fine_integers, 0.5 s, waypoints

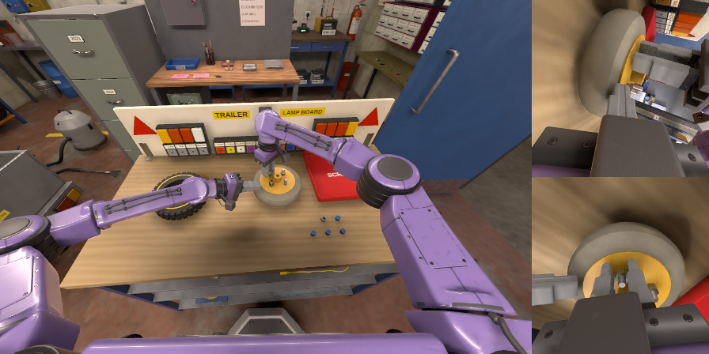R 602 -17 72, 0 -1 -100, 74 -68 1, 22. L 538 27 67, 37 -85 -36, 14 -33 93, 0. Base. Head -1 48. Camera 127 -1 569, 67 -1 -74, -1 -100 0
60193,-1732,7243,28698,12632,-8,2203,53805,2689,6665,19121,3959,2770,0,0,0,0,-142,8389

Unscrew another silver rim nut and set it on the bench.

60493,-2624,7261,30597,-7123,36,2203,53840,2688,6066,19247,3993,2734,0,-10,0,3,-143,8385
